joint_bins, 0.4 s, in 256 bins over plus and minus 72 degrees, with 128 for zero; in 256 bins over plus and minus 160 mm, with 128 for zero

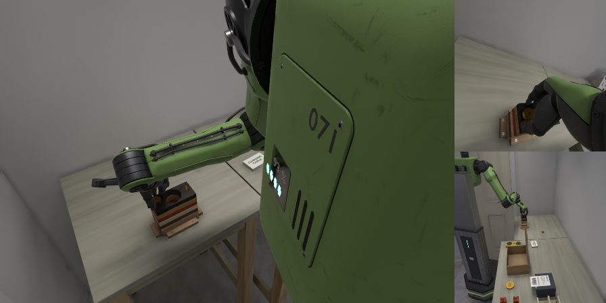R joints -18 36 111 -104 111, 282 -427 126, 0 1 -100, -23 -97 -1, 35, tips 15 22 124, 24 71 125, 6 72 125, -10 40 62. Torso joints 929. Base. Camera 195 112 686, -16 -77 -62, -98 22 -2

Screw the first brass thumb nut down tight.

102 146 138 176 97 94 128 128 128 128 128 128 128 128 128 128 128 129 128 128 128 128
